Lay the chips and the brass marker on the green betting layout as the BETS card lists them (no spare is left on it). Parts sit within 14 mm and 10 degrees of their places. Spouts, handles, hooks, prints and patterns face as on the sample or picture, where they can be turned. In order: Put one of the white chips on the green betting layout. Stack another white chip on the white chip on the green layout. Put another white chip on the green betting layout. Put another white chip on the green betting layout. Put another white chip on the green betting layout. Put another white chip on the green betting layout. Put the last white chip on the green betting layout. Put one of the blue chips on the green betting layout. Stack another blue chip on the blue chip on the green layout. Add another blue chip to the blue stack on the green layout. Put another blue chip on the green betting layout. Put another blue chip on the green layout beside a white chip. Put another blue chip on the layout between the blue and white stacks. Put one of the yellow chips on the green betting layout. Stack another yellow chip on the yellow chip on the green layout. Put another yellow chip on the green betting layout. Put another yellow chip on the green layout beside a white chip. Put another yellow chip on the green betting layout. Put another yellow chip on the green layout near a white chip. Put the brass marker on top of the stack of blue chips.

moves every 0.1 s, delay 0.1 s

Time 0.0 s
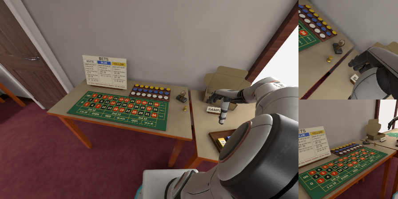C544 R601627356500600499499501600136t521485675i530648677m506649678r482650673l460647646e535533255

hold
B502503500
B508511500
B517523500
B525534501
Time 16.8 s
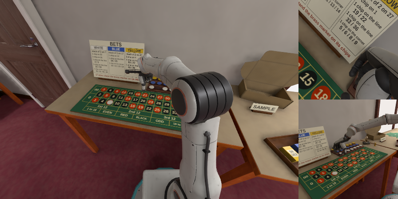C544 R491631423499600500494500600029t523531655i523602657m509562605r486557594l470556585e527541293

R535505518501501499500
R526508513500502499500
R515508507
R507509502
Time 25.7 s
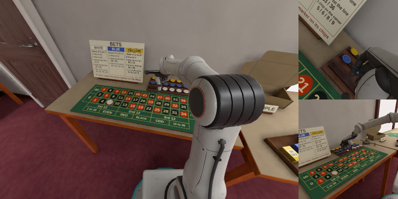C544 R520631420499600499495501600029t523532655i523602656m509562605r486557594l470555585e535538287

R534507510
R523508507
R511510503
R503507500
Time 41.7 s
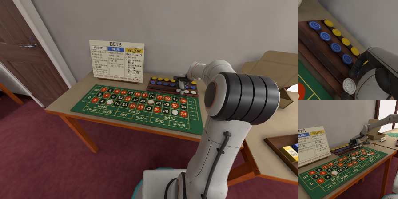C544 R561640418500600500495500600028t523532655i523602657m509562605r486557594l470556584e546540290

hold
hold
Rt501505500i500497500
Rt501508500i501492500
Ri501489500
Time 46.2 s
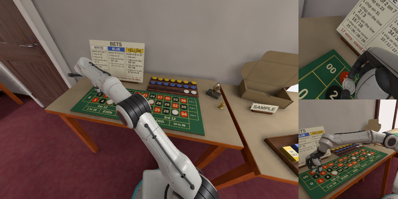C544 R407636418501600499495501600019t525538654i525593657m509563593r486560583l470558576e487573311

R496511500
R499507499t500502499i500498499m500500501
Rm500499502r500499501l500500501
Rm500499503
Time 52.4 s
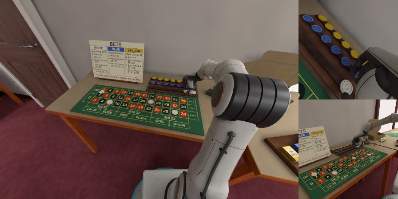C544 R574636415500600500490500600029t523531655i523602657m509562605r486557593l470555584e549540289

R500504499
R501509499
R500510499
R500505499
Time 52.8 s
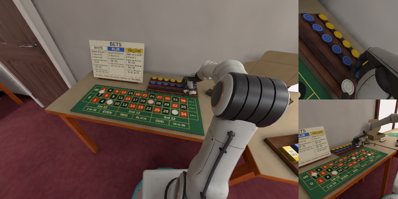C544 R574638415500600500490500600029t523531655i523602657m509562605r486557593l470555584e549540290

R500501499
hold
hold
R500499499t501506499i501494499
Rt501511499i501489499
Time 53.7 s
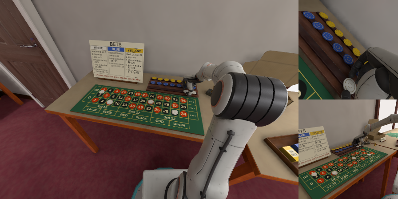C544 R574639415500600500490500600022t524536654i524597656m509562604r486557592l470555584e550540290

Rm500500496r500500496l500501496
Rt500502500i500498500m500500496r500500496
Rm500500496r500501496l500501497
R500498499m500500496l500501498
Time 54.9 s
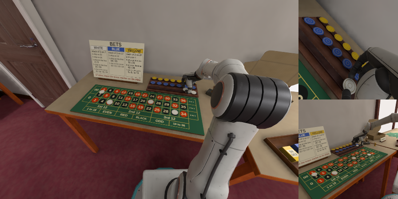C544 R571634415500600500490500600018t524539654i524594656m509563593r486560583l470558575e548539288

R454492497
R449495497
R446499497500499501500
R446499497
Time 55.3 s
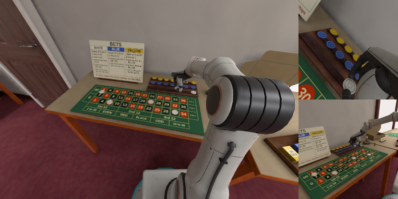C544 R552630414501600500491500600018t524539654i524594656m509563593r486560583l470558575e543537284

R447499497
R447499497
R447499497
R446499497
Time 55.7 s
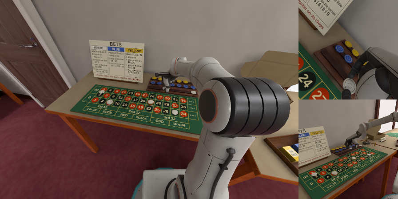C544 R529630414501600500490500599018t524539654i524594656m509563593r486560583l470558575e538536282

R447499497
R447499497
R447499497
R447499497
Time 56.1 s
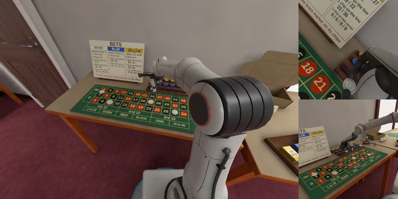C544 R505630413501600500490500600018t524539654i524594656m509563593r486560583l470558575e533537283

R449501497500500501500
R452503497
R457507497
R464511497
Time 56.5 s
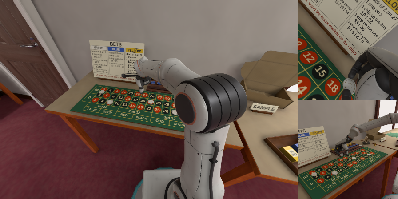C544 R483631412501600500490500600018t524539654i524594656m509563593r486560583l470558575e527539287

R476514498
R487515499
R494513499
R499509499
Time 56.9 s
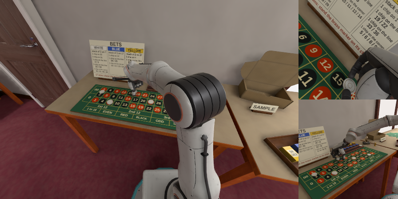C544 R471637412501600500490500600018t524539654i524594656m509563593r486560583l470558575e522541291

R501504499
hold
hold
hold
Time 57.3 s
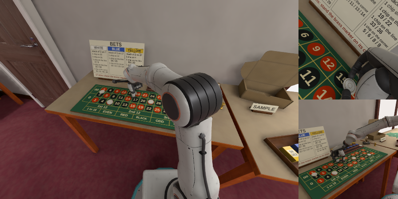C544 R470640412500600500490500600018t524539654i524594656m509563593r486560583l470558575e522541291

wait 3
R502498500
hold
R502499499
hold
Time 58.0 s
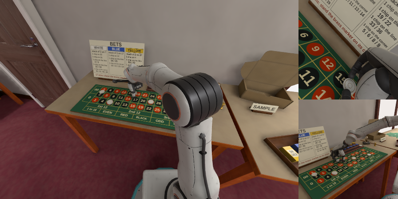C544 R471640412500600500490500600018t524539654i524594656m509563593r486560583l470558575e522541291

hold
Rt500501500i500498500
R501499499t501500500i500499500
Rt500499500i500501500
R501497499t500498500i500502500
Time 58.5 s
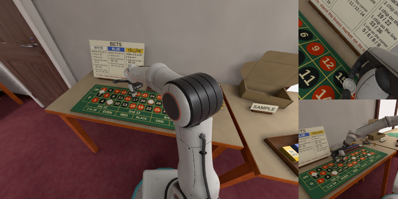C544 R471640412500600500490500600018t524539654i524594656m509563593r486560583l470558575e522541291

R501493499t499497500i500503500
R503488499t499495500i499505500m500499502r500499502l500499502
R511483499t499495500i499505500m500499507r500500504l501498504
R521480499m500500508r500501505l501497504
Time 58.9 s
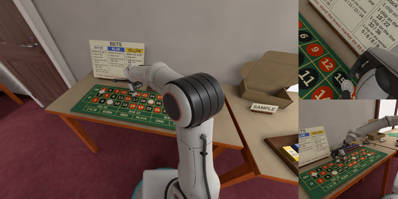C544 R471638412500600500490500600023t523536654i524597656m509563594r486559584l470558576e523541290

R533482499t500498501m500500508r499501505l501498504
R544487500500501500500m500500505r500500503
R551493500i500501500r500499502l500500503
R555496500500501500500m500500502r500499502
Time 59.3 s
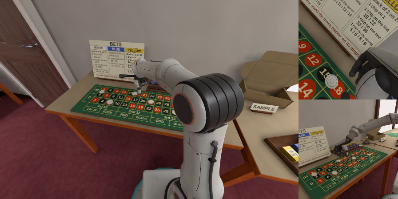C544 R484631412500600500491500600028t523532655i523601656m509562604r486560590l470555581e528538286

R556498500l500500502
R556499500r500499502l500501502
R557499500499501499500
R555499499
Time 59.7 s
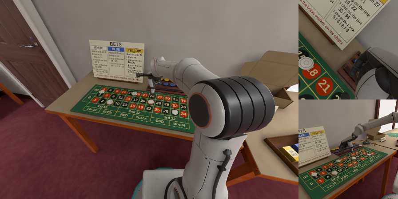C544 R508630412499600501491499600029t523532655i523602656m509562606r486559592l469555584e534536281

R555499499500501499500r500499501l501500500
R557500500
R556499500500501499500
R555500500
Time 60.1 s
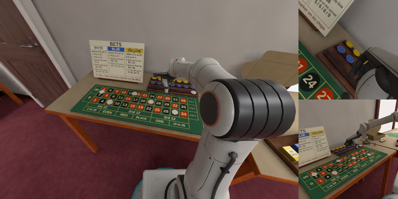C544 R532630412500600500492500600029t523532655i523602656m509562606r486557593l470555585e539536280

R555499500500501499500
R556499500
R555499499500501499500
R556500500
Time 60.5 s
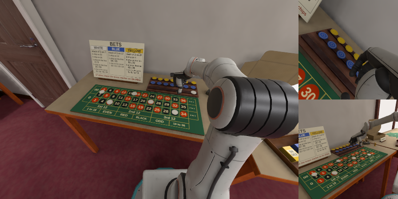C544 R556630412500600500493500600029t523532655i523602656m509562606r486557594l470555585e543537282

R553501500500501500500
R550502500
R541505499500501499500
R530508499
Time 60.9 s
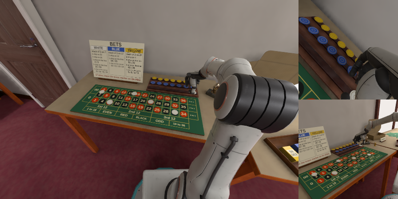C544 R579631412499600500494500600029t523532655i523602656m509562606r486557594l470555585e550539287

R519509499
R508510499
R501505499
hold
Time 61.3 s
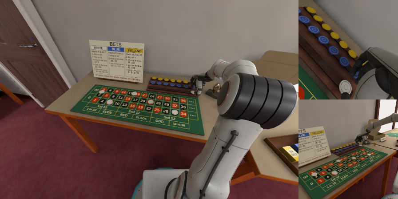C544 R588635412499600500495500600029t523532655i523602656m509562606r486557594l470555585e553540290

hold
hold
hold
R499500499
R498500499
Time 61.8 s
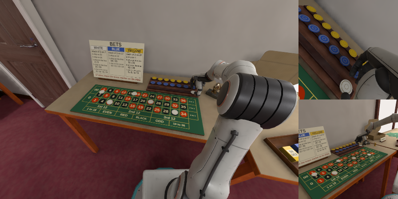C544 R588635412500600500495500600029t523532655i523602656m509562606r486557594l470555585e553540290

hold
hold
hold
R500504500
R501509500
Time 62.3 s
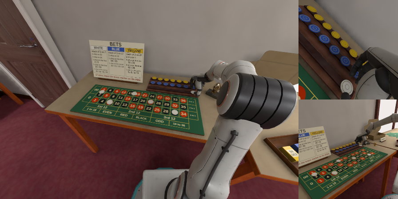C544 R588636412500600500495500600029t523532655i523602656m509562606r486557594l470555585e553540290

R501509499
R500505499
hold
hold
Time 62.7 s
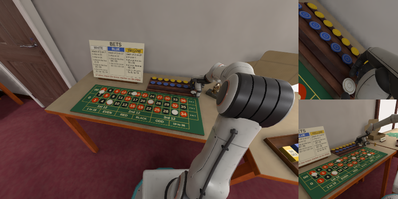C544 R588639412500600500495500600029t523532655i523602656m509562606r486557594l470555585e553541291

hold
R500499499t501505499i501494500
Rt501511499i501489500
Rt500501499i500499499m500500499
Rt500503499i500497499m500500495r500500496l500501497
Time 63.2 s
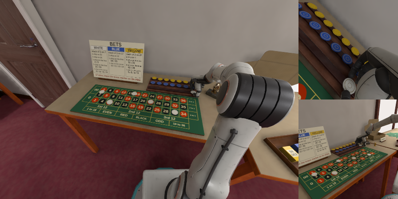C544 R588639412500600500495500600019t524538655i524595657m509562606r486557594l470555585e553541291

Rl501500496
Rm500500495r500500496l501501496
Rt500502500i500498500m500500496r500500496l501501496
Rt500503500i500497500m500500496r500500496
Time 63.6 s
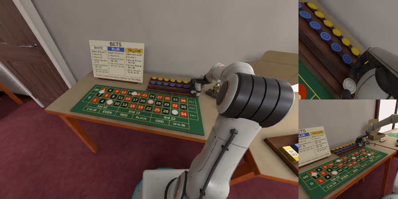C544 R588639412500600500495500600019t524538654i524594656m509562600r486557589l470556580e553541291

Rm500500496r500501496l500501497
R500498499m500500496r500501497l500501497
R500498499t501504499i501497499m500501497r500501497
R500497499m500501498r499502498l500501498
